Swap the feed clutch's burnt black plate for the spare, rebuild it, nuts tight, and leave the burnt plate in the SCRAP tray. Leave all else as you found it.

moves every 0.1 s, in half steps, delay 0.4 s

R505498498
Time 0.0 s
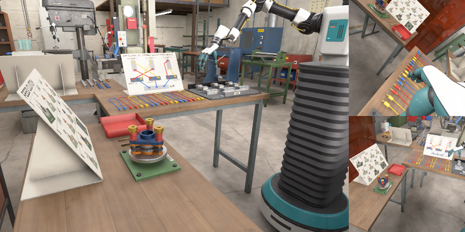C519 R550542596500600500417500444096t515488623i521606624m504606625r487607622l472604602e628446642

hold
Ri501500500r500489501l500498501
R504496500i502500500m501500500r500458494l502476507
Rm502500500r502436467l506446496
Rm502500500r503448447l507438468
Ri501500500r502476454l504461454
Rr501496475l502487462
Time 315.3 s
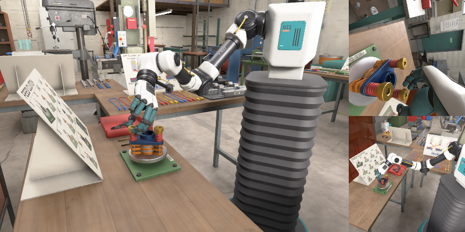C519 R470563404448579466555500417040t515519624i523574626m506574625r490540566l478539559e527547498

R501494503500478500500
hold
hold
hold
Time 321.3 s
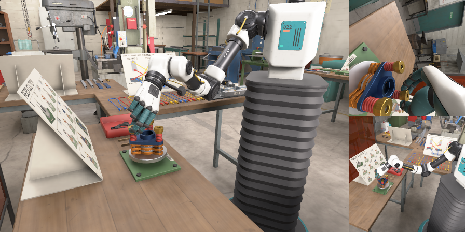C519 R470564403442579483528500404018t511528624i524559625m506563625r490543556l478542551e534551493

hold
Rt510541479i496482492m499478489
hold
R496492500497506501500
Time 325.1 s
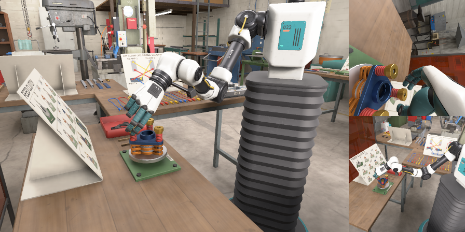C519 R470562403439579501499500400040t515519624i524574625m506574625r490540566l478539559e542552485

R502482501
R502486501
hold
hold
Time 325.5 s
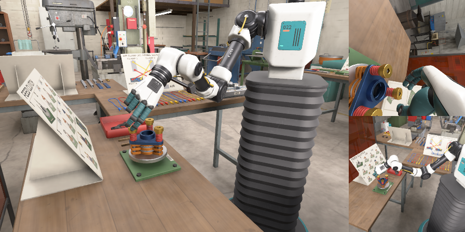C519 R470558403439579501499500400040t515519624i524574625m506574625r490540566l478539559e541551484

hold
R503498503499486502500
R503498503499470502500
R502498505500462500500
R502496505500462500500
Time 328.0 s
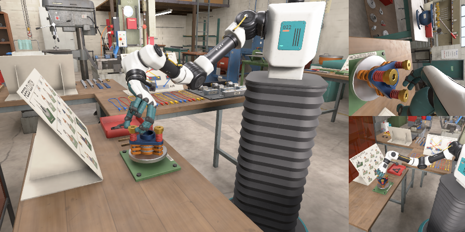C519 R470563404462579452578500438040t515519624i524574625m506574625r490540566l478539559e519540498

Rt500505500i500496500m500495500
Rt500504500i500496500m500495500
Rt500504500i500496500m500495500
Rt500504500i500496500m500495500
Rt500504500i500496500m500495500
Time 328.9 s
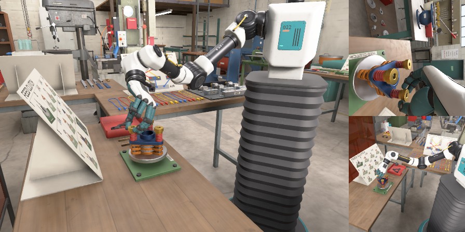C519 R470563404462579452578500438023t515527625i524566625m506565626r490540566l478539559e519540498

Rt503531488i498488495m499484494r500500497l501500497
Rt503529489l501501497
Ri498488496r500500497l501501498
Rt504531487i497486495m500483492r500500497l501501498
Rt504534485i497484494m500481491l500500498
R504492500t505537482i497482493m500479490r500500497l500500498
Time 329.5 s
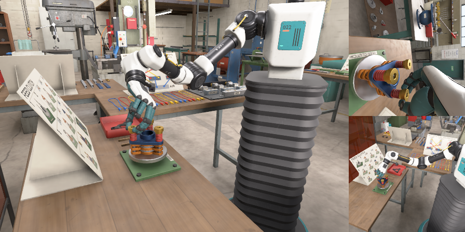C519 R469564404462579452578500438019t515529624i524563625m506564625r490540565l478539558e519540497

Rl500500498
Rr500501497l500501498
R506492500l500501498
hold
Rr500501498l500501498
R506492500500508500500
R506492500500520500500
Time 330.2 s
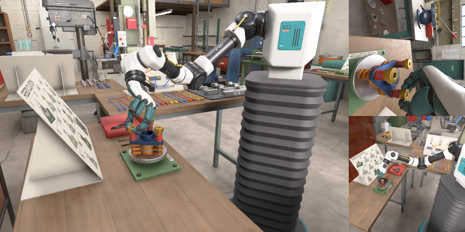C519 R469563404461579452578500438018t516530624i524563625m508564625r490540558l479541553e520540497

R507492498498530499500r499502499
R507492498498534499500
R507492498498528499500
Rt508538482i497484494
hold
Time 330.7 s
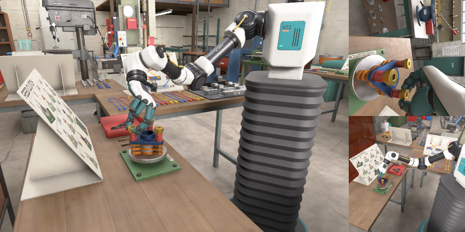C519 R469563404458579455574501433018t515530624i524563625m508564625r490541556l478542551e521541498

Rt510540481i498486494
hold
R504490500499508502500
R504490500500518500500
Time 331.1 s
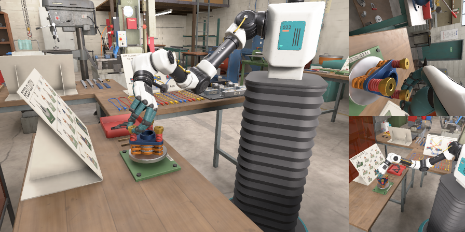C519 R470564404452579462562500421018t512529624i524561624m509563625r490543556l478542550e524545499

R504490500500526500500
R505490498499528502500t511540481i496487495
R506490500499524502500
hold
R506490502
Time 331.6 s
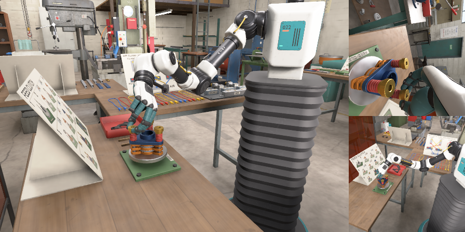C519 R470564403450579464558500418018t513529624i525560624m509563625r490543556l478542550e525546499

Rt514540480i497486495
hold
R506490502500508500500
R506490500500518500500
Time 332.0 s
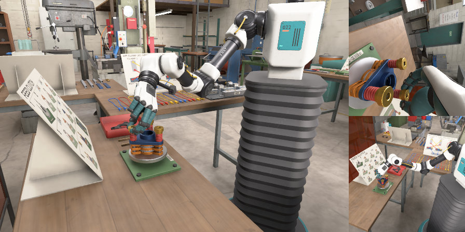C519 R469564403446579471546499411018t512529624i524561624m509563625r490543556l478542550e529549497

R509490499501526503500
R509490499499530502500t515540480m496479490
R508490501500524500500
R506490500500514500500
hold
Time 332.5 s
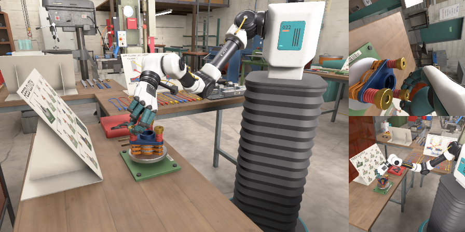C519 R469564403444579475540500408018t512529624i525561624m509563625r490543556l478542550e530549496

hold
R504492500499518502500
R505492498499532502500t514541479
R505490498499526502500
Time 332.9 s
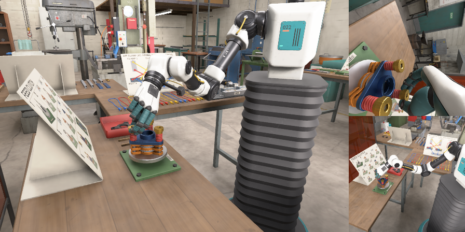C519 R470564403441579483528500404018t514529624i524560624m508563625r490543556l478542550e534551493

hold
Rt496536482i497484494m497478490
R496492509500504500500t491514494m498481491
hold
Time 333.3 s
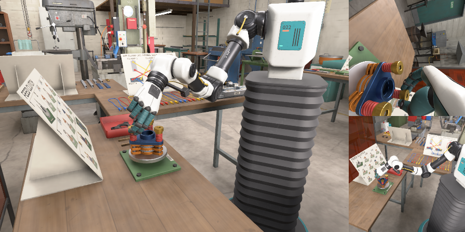C519 R470564403439579490516500401018t519529624i524560624m508564625r490543556l478542550e537552491

Ri498484493m503489494
R500502511t493511493i498484493m503490494
Rt491502499i499491496m504496497r500499502l500499501
Rt487481506i500504500m504510501r500498506l501498505
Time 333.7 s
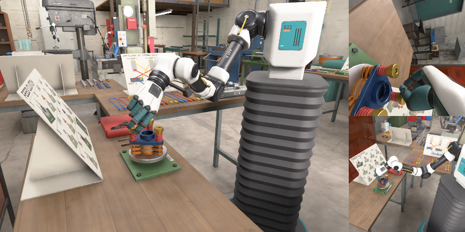C519 R470562402439579491513499401000t530555615i523558624m502551622r490543556l478542550e538552489

Rt486466509i501514501m504519503r500499506l501498508
Rt485461509i501514501m502521502r500498508l501498507
Rt484455509m501517502r500499505
Rt482453507m501507500l500500502
Rt480452505m500501500l500500501
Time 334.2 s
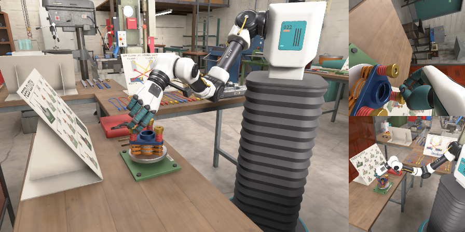C519 R470562402439579491513499401000t531555615i523560624m504554623r490542558l478541552e538552489

Rt478453503r500500501
Rt477455501
Rt489486499
Rt506515502
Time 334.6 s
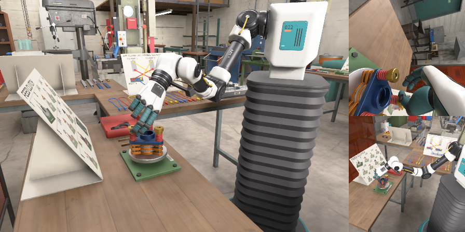C519 R473562401440579490513498401018t526541618i524573625m506575625r490540565l479539559e539552489

Rt510522503
Rt508517501
Rt504509500
hold
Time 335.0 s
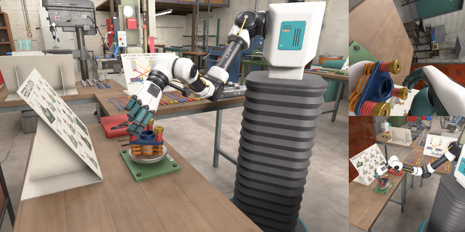C519 R469563404439579492512499401063t504497621i524574625m506574625r490540566l479539560e538552490

hold
hold
hold
hold
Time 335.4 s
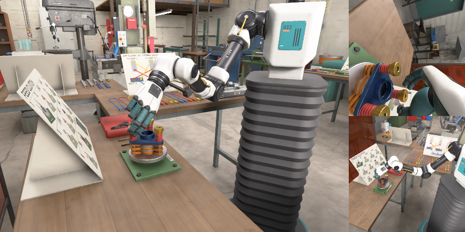C519 R470563403439579492513500401041t514518624i524574625m506574625r490540566l479539560e539552489

hold
hold
hold
hold
hold
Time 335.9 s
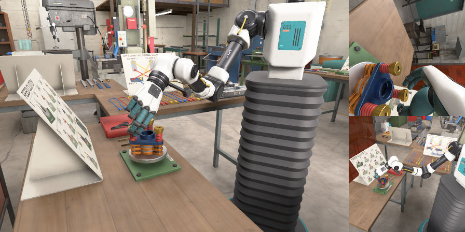C519 R470563403439579492513500401039t515520624i524574625m506574625r490540566l479539560e538552489

hold
hold
hold
hold
R501498503
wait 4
R504494501
R504490501
R504484501
R502480501
R502478501
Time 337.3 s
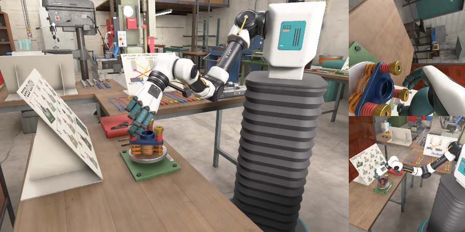C519 R470563403439579492513500401039t515520624i524574625m506574625r490540566l479539560e538552489

R502480501
R502480501
R504480501
R504480501
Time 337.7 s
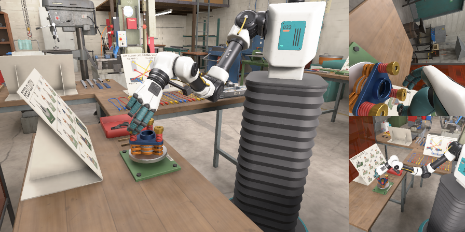C519 R470561403439579492513500401039t515520624i524574625m506574625r490540566l479539560e538552489

hold
R502492501
hold
hold
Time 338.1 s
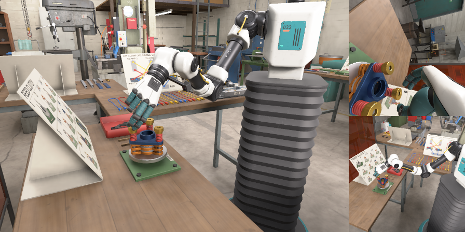C519 R470558403439579492513500401039t515520624i524574625m506574625r490540566l479539560e537551488

R503496503500484500500
R503496503500470500500
R502498507500464500500
R502498507500464500500
R502498505500462500500
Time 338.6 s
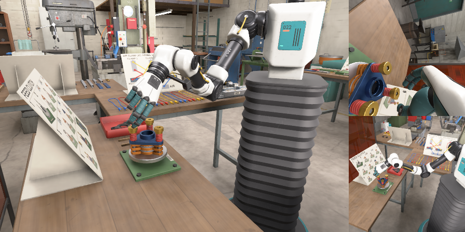C519 R470557403439579492513500401039t515520624i524574625m506574625r490540566l479539560e537550488

R501498503500462500500
R500498504500462500500
R500498504500464500500
R500498504498464499500
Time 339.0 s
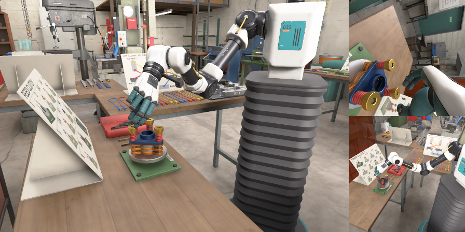C519 R470557404442579479535500406039t515520624i524574625m506574625r490540566l479539560e530549494

R500498504499464497500
R500496504500464500500
R500500504500470500500
R501508503500480500500
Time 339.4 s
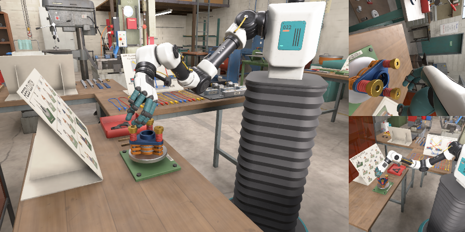C519 R470557404449579464558501419039t515520624i524574625m506574625r490540566l479539560e524544498

R503518503
R504522501
R504522501
R502512501
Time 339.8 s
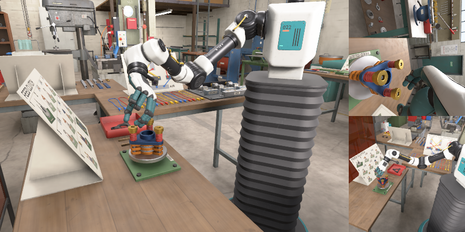C519 R470558404460579453576500435039t515520624i524574625m506574625r490540566l479539560e519539498

R504502501
hold
hold
R503496499t500504500i499496500m500496500
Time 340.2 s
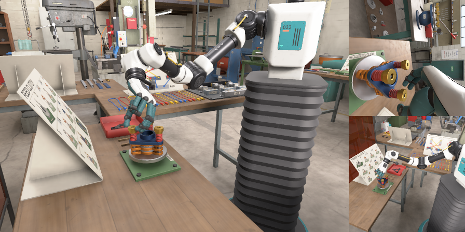C519 R470562404462579452579500438039t515520624i524574625m506574625r490540566l479539560e519539498

R501494498
Rt500504500i500496500m500496500
Rt500504500i500496500m500496500
Rt500504500i500496500m500496500
Rt500504500i500496500m500496500
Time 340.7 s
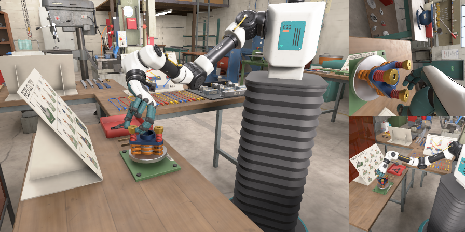C519 R470563404462579452579500438038t515520624i524573625m506574625r490540566l479539560e519540498

Rt500505500i500496500m500496500
Rt500502500i500496500m500496500
Rt500499500i500501500m500496500
Rt501508498i499497499m500497499
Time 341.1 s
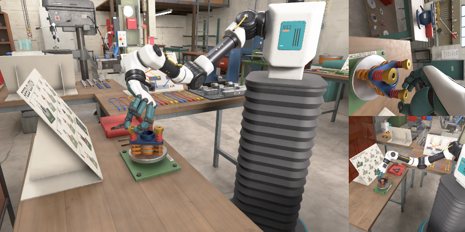C519 R469563404462579452579500438028t515525624i524568625m506568625r490540566l479539560e519539497

Rt502525492i498489497m500491496r500500498l500500498
Rt504538484i498482494m499484492r500500497l501500497
Rt503531488i498485495m499487494
Ri498485495m499486494r500500497l501501497
Rm500486494r500500497
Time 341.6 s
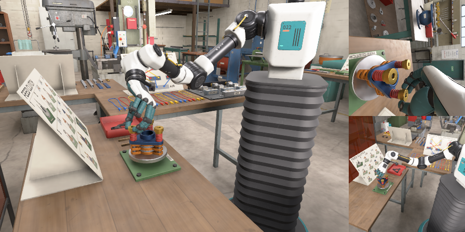C519 R469563404462579452579500438022t515527624i523566625m506564625r490540566l479539560e519539497

Rt504530488l500500498
R504494500t504531487i497484494m500485493r500500497l500500498
R507494498
Rt504533486i497483494r500501497l500501498
Rt505537483i498482493m500483492l500501498
Rt505540480i497480492m500481491r500501498
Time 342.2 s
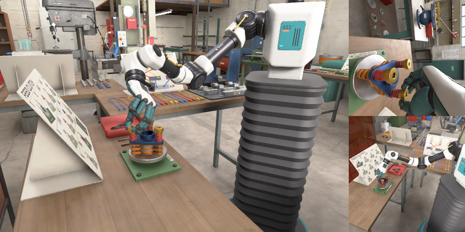C519 R469563404462579452578500438019t515530624i524564625m506564625r490540561l479540555e519539497

Rt505541479r500501498l500501498
R506494500498508499500
R507494498498520499500r500501499l500501499
R507494498500530500500
R508494497500534500500
R508494497500528500500t508541479m497481490r499501499
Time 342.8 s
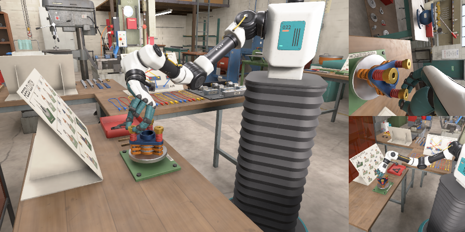C519 R469563404461579452578501438019t515530624i523564625m508563625r490541557l478541552e520540497

hold
hold
R504492501t510542479i498483494m496482492r500501500
hold
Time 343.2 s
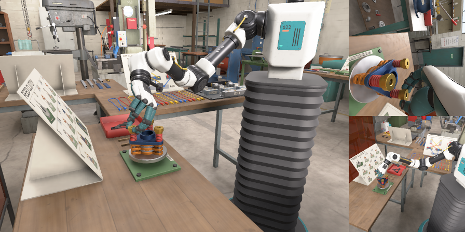C519 R470563404454579460566500425019t512529624i523563625m509563625r490542556l478542551e523544498

R504492501499508502500t511543479
R507490498497518501500
R507490498497524501500
R508490497498528499500
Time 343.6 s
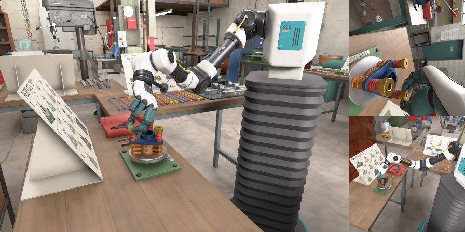C519 R470563403452579462562500421019t512529624i523562624m508563624r490543556l478542551e524545498

R507490498499524502500
Rt513541479i496482493
hold
hold
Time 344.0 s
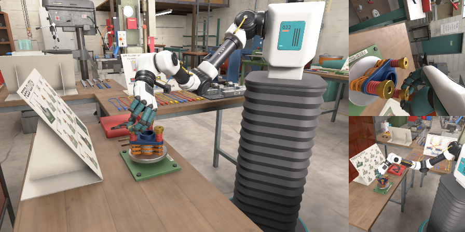C519 R469564404448579467554500416017t511530624i525562625m504562624r490543556l478542551e526547498

R509488499500512500500
R509488499500524500500t515541478
R510488497499528502500
R510488497497528501500
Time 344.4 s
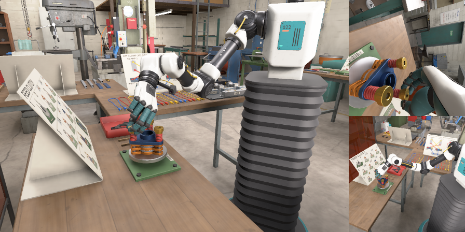C519 R469564403445579472546500411016t510531624i524562624m504562624r490543556l478542551e529548497

R509488499497520501500
hold
R510488502t517541478i496482492m501486493
hold
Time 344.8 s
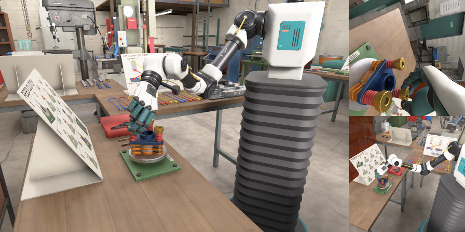C519 R469564403443579479535501406016t510530624i524561624m504561624r490543556l478542551e532550494

R510488502499504502500
R511488500499518502500
R511488498499530502500
R513488499500524500500
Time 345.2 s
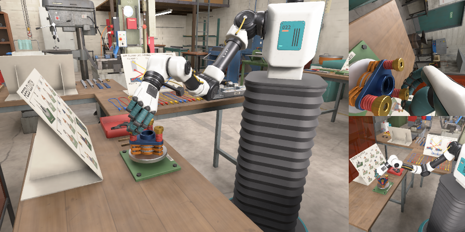C519 R469564403441579483528500404015t510531624i523562624m504560624r490543556l478542551e534551493

Rt518541478m501485493
R509488499497504501500
hold
R511488500
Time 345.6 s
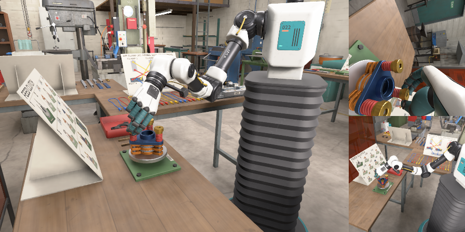C519 R469564403439579490516501401016t510531624i523562624m504561624r490543556l478542551e537552491

R511488500498504499500t517542477i497481492m499483491
R511488498498512499500
R511488498498522499500
R512488496497526501500
R512488496499526502500
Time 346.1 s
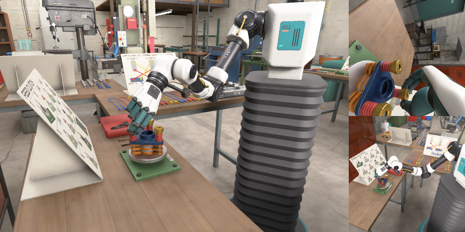C519 R469564403439579492514501401017t511531624i523562624m506562624r490543556l478542551e538552490

R511486498497518501500t519542477m500484493
R513486499
hold
hold
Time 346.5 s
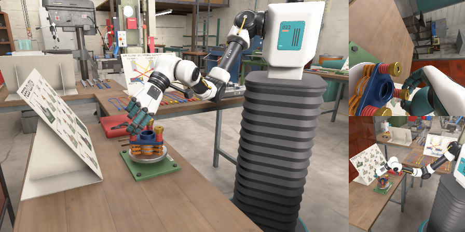C519 R469564403439579498504501400016t511531624i522563624m505561624r490543556l478542551e541552487

Rt511522492i499489497m501493497
Rt500499500i500499500m501500500
Rt500498500i500502500m500502500
Rt501496500i499504500m499503500
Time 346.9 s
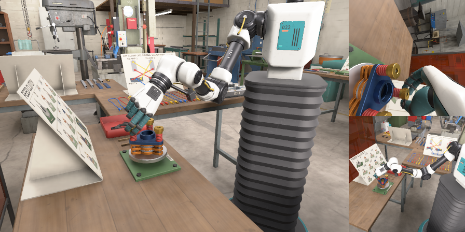C519 R469564403438579502497501400015t511532624i522563624m504560624r490543556l478542551e543553485

Rt503490500i500511500m500510500r500499502l500499501
Rt504490499i501512500m501513500r500497503l501497503
Rt504492500i501506501m502508501r500499505l500499504
Rt502498500i501500500m502503500r500499503l501499503
Rt501502500r500501505l501499506
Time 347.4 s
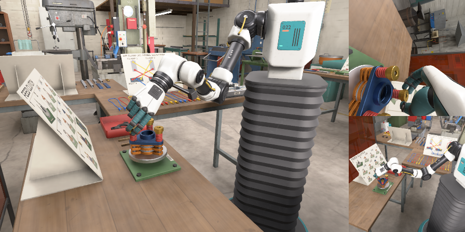C519 R470563403438579502496500400024t510526624i522566625m504564625r490543556l478542551e543553484

Rr500499505
Rt500502500r500499505
hold
R503496503502492501500
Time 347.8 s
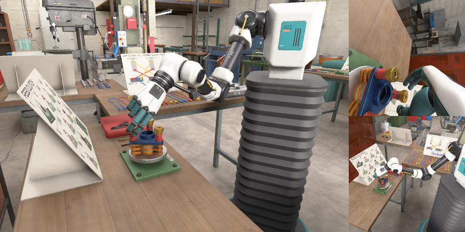C519 R470563403438579502496500400043t515517624i523575626m505574625r490541560l478540554e543553484

R500498504502478501500
R500498506500466500500
R502496505498462499500
R502496505498462499500
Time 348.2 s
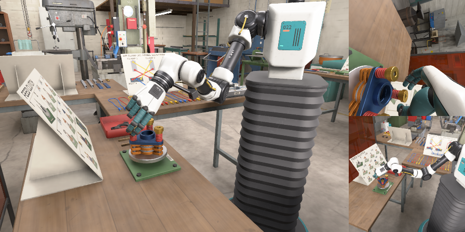C519 R470563403438579502496500400039t515520624i523574625m506574625r490540566l479539559e543553484

R502496505500462500500
R502496505500462500500
R500496504500462500500
R500496504501462498500
